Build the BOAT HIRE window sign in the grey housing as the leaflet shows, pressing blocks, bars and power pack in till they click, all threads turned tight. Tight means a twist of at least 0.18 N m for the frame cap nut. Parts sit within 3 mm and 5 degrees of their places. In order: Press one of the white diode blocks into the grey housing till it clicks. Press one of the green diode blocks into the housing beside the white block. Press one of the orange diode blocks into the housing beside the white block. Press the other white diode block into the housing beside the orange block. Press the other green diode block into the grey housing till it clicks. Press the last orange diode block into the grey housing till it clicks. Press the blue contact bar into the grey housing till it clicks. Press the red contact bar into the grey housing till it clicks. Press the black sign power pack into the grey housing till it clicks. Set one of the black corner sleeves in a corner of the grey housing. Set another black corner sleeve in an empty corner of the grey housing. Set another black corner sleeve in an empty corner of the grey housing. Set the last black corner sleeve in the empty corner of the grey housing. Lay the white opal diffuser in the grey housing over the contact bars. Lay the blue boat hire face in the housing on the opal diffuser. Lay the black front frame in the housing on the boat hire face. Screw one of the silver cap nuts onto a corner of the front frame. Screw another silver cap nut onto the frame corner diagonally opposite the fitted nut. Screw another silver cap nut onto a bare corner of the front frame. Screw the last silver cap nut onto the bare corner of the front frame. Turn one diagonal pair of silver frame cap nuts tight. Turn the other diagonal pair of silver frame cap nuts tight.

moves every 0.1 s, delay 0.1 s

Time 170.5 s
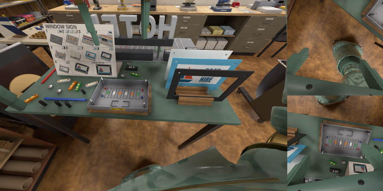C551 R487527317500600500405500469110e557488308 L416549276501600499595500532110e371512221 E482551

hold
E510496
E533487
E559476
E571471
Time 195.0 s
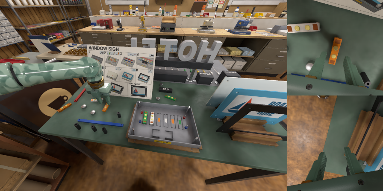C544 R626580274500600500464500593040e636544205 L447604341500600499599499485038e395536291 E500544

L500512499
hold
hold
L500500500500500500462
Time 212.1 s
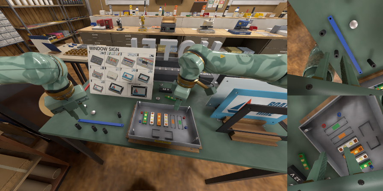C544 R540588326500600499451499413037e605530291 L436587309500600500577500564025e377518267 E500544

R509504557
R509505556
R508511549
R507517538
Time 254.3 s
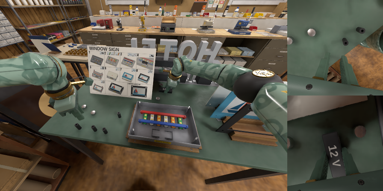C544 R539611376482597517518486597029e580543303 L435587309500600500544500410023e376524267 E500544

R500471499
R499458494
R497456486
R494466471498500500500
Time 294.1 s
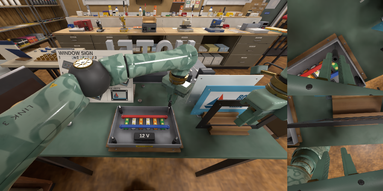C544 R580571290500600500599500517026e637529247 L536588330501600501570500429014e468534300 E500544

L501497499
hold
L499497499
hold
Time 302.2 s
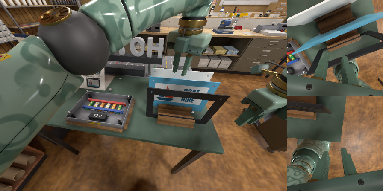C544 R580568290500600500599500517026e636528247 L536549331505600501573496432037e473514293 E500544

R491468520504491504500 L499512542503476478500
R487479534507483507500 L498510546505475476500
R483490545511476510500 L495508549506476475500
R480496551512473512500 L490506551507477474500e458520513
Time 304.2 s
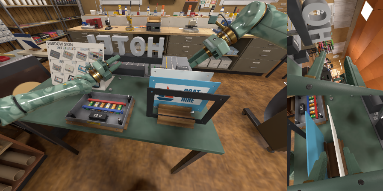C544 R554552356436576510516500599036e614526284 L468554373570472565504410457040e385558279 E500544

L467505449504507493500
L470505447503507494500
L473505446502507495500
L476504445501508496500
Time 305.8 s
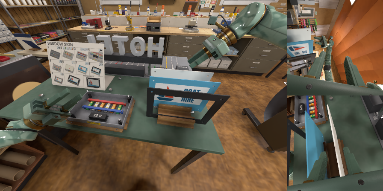C544 R554554356436577510516500599036e614527284 L440558314579459545477412459040e363545234 E500544

R500526500
R500516499
hold
hold
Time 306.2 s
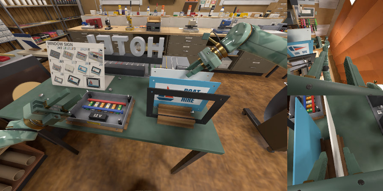C544 R554566356436576509515500599036e615532284 L440558314579459545477412459040e363545234 E500544

R500499500500500500464
hold
hold
hold
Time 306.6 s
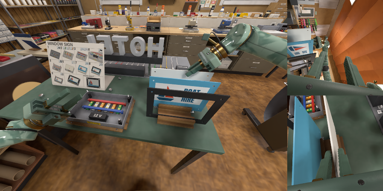C544 R554566356436576509515500599003e615532284 L440558314579459545477412459040e363545234 E500544

hold
hold
R500486499
R500472499
R499463499
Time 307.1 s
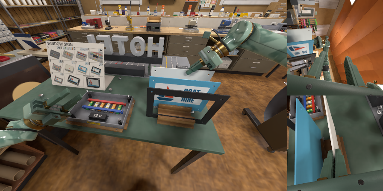C544 R554562356437577509515501599004e615531284 L440558314579459545477412459040e363545234 E500544

R500459499
R500451500
R500444500
R499440499
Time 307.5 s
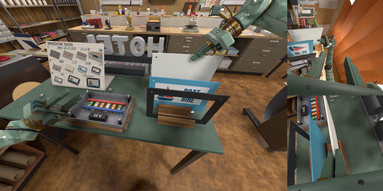C544 R554543356437577509515501599004e611523285 L440558314579459545477412459040e363545234 E500544

R498440498
R494442498 L500499499
R485446497499501502500
R470458494491503504500
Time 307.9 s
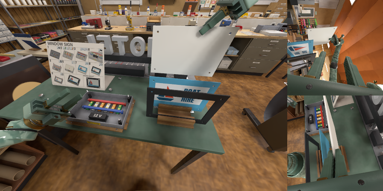C544 R553518356437577509515501599004e602510287 L440558314579459545477412459040e363545234 E500544

R456473491482506507500
R446486490478507509500
R442494488477507509500
R441499487477507509500
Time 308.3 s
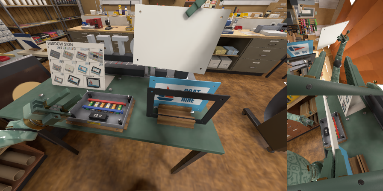C544 R533508352429570495522529593004e586503291 L440558314579459545477412459040e363545234 E500544

R441501487477507509500e483510511
R442507488476507509500
R444514489476507509500
R448524490478507508500
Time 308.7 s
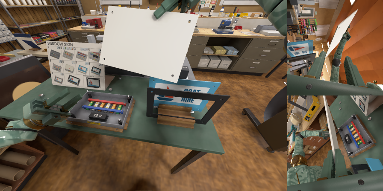C544 R507510347419556481526563574004e579508297 L440558314579459545477412459040e363545234 E500544

R454532491481506507500
R461538492483505507500
R468540493485504506500
R476534495488503505500
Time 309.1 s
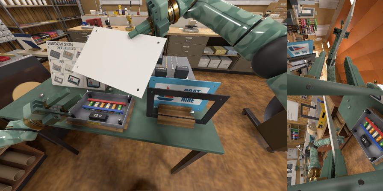C544 R487525343412541475524583551004e577522302 L440558314579459545477412459040e363545234 E500544

R484525496492502503500
R492513497495501502500
hold
hold
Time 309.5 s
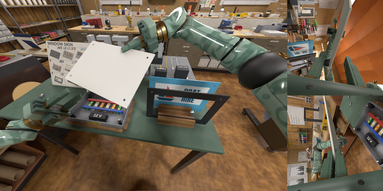C544 R481534342410535473522588541004e576532303 L440558314579459545477412459040e363545234 E500544

hold
L506494502
L512489505499500500500
L515488507
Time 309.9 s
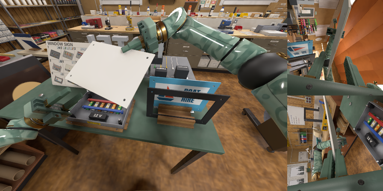C544 R481534342410535473523588541004e576532304 L442556315579459545477412459040e363545235 E500544

L516488508
L515490508
L513493506
R500499499499500502500 L507495503
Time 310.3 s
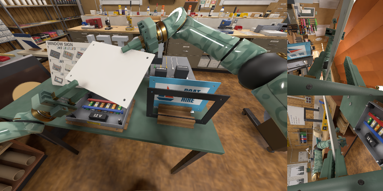C544 R481534342410535473523588541004e576532303 L448552318579459545477411460040e364547239 E500544

hold
hold
L500500499500500500460
hold
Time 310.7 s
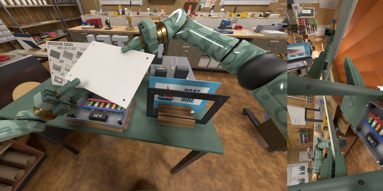C544 R481534342410534473522589541004e577532304 L450551319579459545477411460040e364547240 E500544

hold
R501499500500500500500
hold
hold
R501500499501500499532
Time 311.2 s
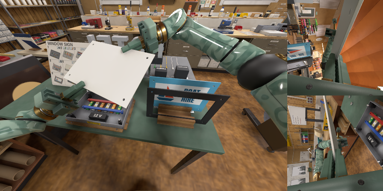C544 R481534342410534473521589540004e576532304 L450551319579460546477411460003e364547240 E500544

hold
hold
R500499499
R502498500
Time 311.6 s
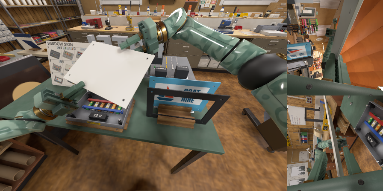C544 R482534342410535473522589541036e577532304 L450551319580460546478411460003e364547240 E500544

R513494503
R526491506501500500500 L499500499500499499500
R540494505506498498500 L495507495498498500500
R549500501513496495500 L489518492494495502500
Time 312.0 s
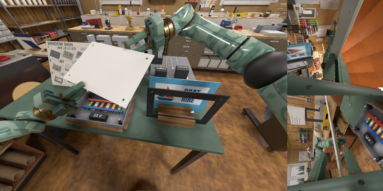C544 R489532344410536473522588542036e579531303 L449552318579460547478411461003e364547239 E500544

R553509495520494493500 L481531494488491504500
R554518490525492491500 L476541498483487505500
R555522489527491489500e543491477 L474546500481485506500
R555522490528491489500e541493476 L474547499481485506500
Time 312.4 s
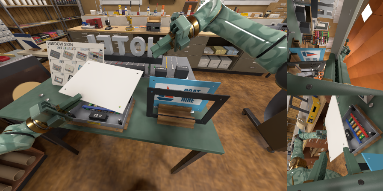C544 R512537342417553479526567569036e594528297 L440567317572478566490403479003e363543231 E500544

R555522490528491489500e541497472 L478544498483488505500
R554522490528491489500 L484539499488491503500
R552521491527491489500 L491532500494495501500
R549519491525492490500 L497524499
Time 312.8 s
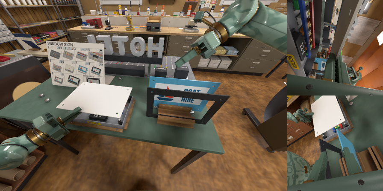C544 R536547339429570496523529593036e612527285 L431587317560500580499400501003e362541227 E500544

R539515493520494492500 L499512499
R528510495514495494500 L500502500501500500500
R514505497507497496500 L500499500
R504501499
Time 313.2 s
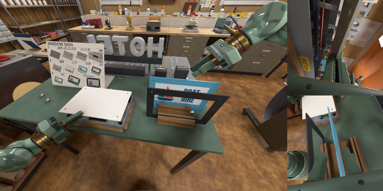C544 R551552336436576510516500599036e624530273 L431592317560502580500400502003e362544230 E500544

hold
hold
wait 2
L501498500
L501497500
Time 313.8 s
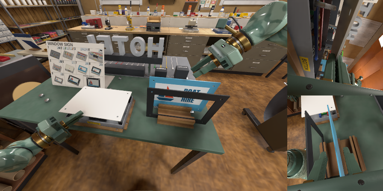C544 R551552336437577510516500599036e624529273 L431592317560501580500400502003e362544230 E500544

hold
hold
hold
L501503499501500498500
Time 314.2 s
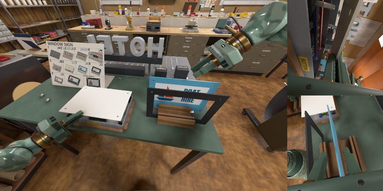C544 R551552336437577510516500599036e624529273 L431591317560501580500400502003e363544230 E500544

L502508498502500497500
L502509499
L501508500
L500507499
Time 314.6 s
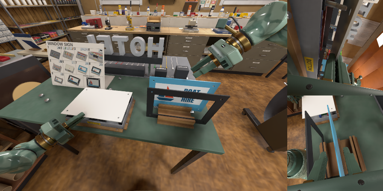C544 R551552336437577510516500599036e624529273 L432595317560499580497400501003e363546232 E500544

L500507499
L500505499
hold
hold
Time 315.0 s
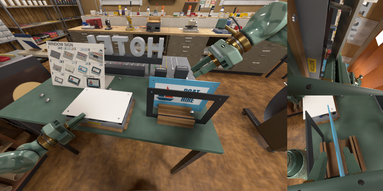C544 R551553336437577510516500599036e624530273 L431596317560497580498400499003e363548233 E500544

L500500499
L500494499
L500489499500500499500
L500486499502500499500
hold
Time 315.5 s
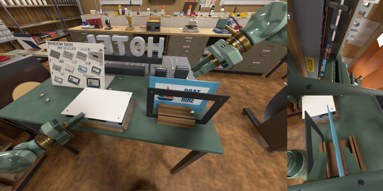C544 R551552336437577510516500599036e624529272 L432594317560499580498400501003e363546231 E500544

L500496500
hold
hold
L500503501501500500500
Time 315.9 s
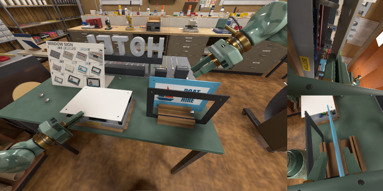C544 R551552336437577510516500599036e624529273 L431592317560499580497400500003e363545231 E500544

L499508502
L499509501501500500500
L500508500
L500507499
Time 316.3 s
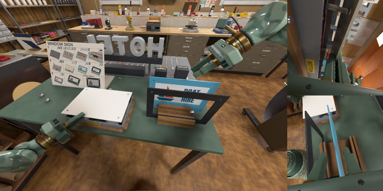C544 R551552336437577510516500599036e624529272 L431596317560499580498400500003e363546232 E500544

L500507499
hold
hold
hold
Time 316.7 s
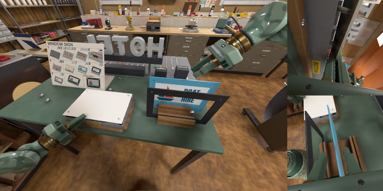C544 R551552336437577510516500599036e624529273 L431598317560499580498400500003e363548233 E500544

R501514499 L500499500500500500500
R501527499500500501500 L500499500498500500500
R501531499 L501499500498500500500
R500526499 L501498499499500500500
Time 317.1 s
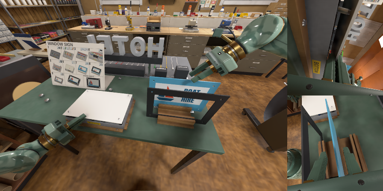C544 R551560336436576510516500599036e625532272 L431599317560502580499400503003e363548233 E500544

R500515499 L500498499499500499500
R500505499 L500498500500500499500
hold
R500500500500500500464 L500499499502500500510
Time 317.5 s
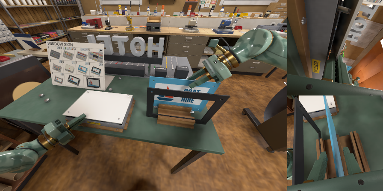C544 R551566336436576510516500599036e626535271 L431598317560504580499400505003e363547233 E500544

L500499499501500499506
R500499499
hold
L499499498
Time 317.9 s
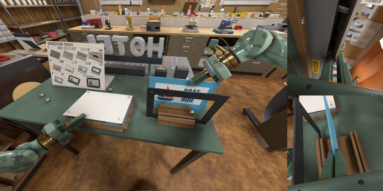C544 R551566336436576510516500599003e626535271 L431598317560503580498400505009e363547233 E500544

L496499492
L493499484
L492499481
L493499483
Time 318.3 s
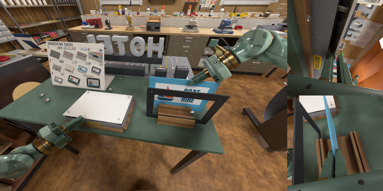C544 R551566336436576510516501599004e626535271 L429598313560503580498400505009e363545230 E500544

L496500490
hold
hold
hold
hold
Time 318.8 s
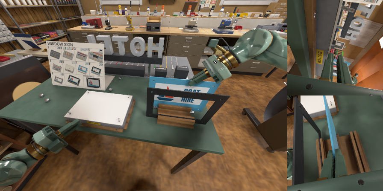C544 R551566336436576510516501599004e626535271 L428598310560502580498400504009e362543228 E500544

hold
hold
L500500499
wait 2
L500500500
hold
R500492500 L500493500
R500480500 L500480500
R500469499 L503467500503502500531
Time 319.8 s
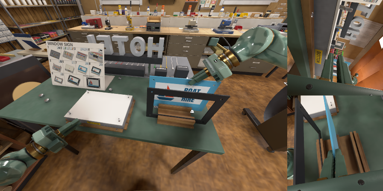C544 R551564336436576509516501599004e626535271 L428596310560503580498400504009e362542228 E500544

R500463498 L508458501508505498500
R500457499 L512453504514509496500
R500450500 L516452505519513494500
R500444500 L518453505522515493500
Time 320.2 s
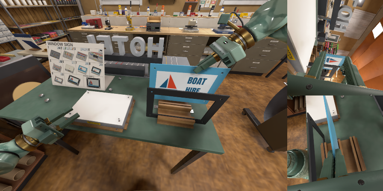C544 R551547336436577509516501599004e624529273 L431578311567488573494401490040e362537224 E500544

R499441499e487471506 L518455504522516493500
R496441499e485469505 L516461503519514494500
R492443500 L512469502515510496500
R484451501496502503500 L507480501510506497500
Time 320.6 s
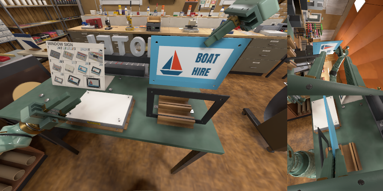C544 R550522336437577509516501599004e618517276 L439560313578463550480409464040e362543231 E500544

R472464501488504506500 L503492501
R459478503481506508500 L501498500
R448489504478507508500 L500499500500500500500
R443497504476508509500 L499500499
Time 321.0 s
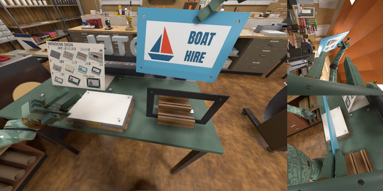C544 R536509337431572498521523595004e606508283 L440556313579459545477412459040e363545234 E500544

R443503504475508509500
R444510504476508509500
R446516504477507509500
R450523504479506508500
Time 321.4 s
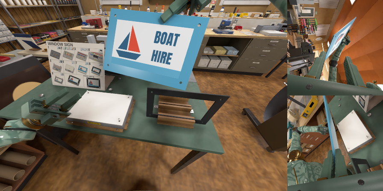C544 R511512339421559483527558577004e591512294 L440557313579459545477412459040e363545233 E500544

R453530504481506507500
R456534504482506507500e484529513
R460535504483505507500
R467532503485504505500
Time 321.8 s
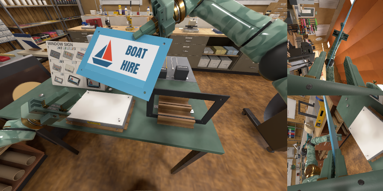C544 R491524341413543476525580554004e582523301 L440556313579459545477412459040e363544233 E500544

R475524502489503504500
R485515501493502503500 L501499499
R495506500
hold
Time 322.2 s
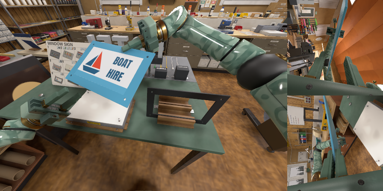C544 R481534342411536473523588541004e576532304 L440556313579459545477412459040e363544233 E500544

hold
hold
R500499499 L510496506500500499500
L520493513500500498500
L522490514
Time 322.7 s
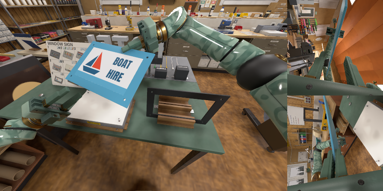C544 R481534342411536473523588541004e576533304 L442555314579458545477412459040e363545235 E500544

L519490511
L511493505
L504497501
R500498499499501502500
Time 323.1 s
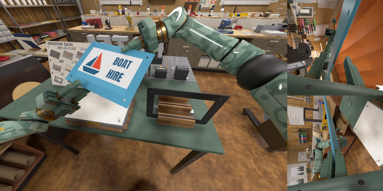C544 R481534342411536473523588541004e576533304 L450552319579457545476412459040e364549241 E500544

L500499499500500500460
hold
hold
R500499499
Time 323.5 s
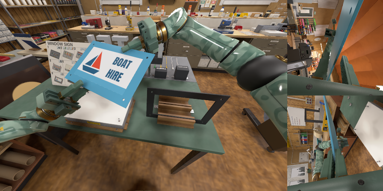C544 R481534342410535474522589540004e577533304 L450552319579458545476412459009e364549241 E500544

hold
hold
R500499499500499500532
hold
R500500499500500500500 L500499499501500499500
